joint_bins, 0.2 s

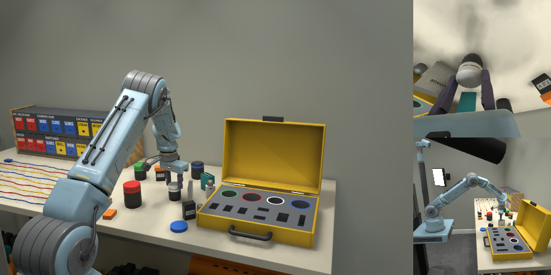R joints 2 49 18 82 -34 61 20, 652 88 59, 0 -1 -100, 26 96 -1, 44. Torso joints 490. Base. Camera -337 -465 544, 89 37 -27, 38 -93 -2

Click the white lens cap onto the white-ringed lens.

128 128 128 128 128 128 128 190 128 128 128 128
